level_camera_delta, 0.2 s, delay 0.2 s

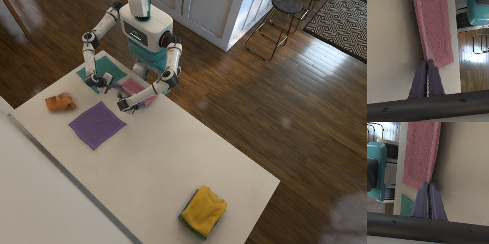R -332 1294 961, 48 76 43, -47 64 -61, 4. L -166 1295 832, 31 76 57, 47 -64 60, 5. Base. Camera 2128, 8 88 47, 100 -9 0

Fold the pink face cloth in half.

R496510494500500500498 L496511495500500500498 B500500500
